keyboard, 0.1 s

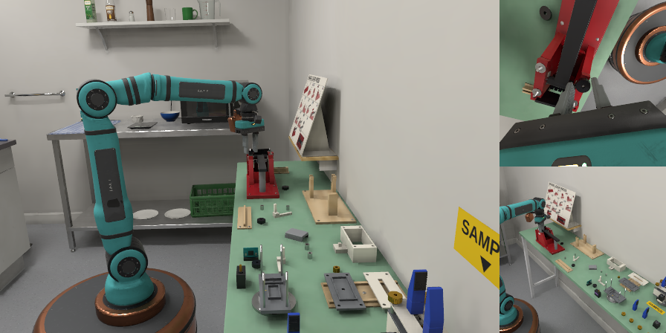R -5 346 1518, 1 100 0, -82 1 -57, 32. Camera 490, -1 26 96, 100 3 0

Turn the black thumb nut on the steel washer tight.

> e1
